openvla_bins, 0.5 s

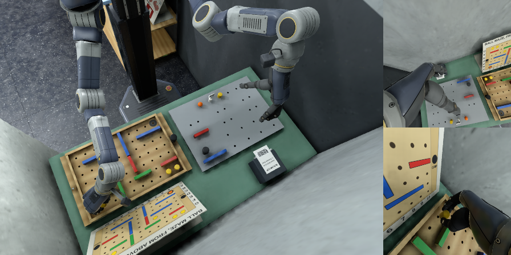R -354 308 887, -9 38 92, -71 62 -32, 16, tips 15 30 124, 24 61 125, 7 61 125, -10 43 56, -22 42 51. L 186 -76 667, -48 23 85, -55 -83 -8, 96, tips 15 12 123, 21 -106 124, 4 -106 125, -13 -107 122, -28 -104 102. Base. Camera 1035, 8 -38 -92

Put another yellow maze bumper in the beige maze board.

125 135 140 127 131 129 1 128 128 128 128 128 128 128 128 128 128 128 128 128 128 128 128 128 128 128 128 128 255 128 128 128 128 128 128 128 128 128 128 128 128 128 128 128 128 128 128
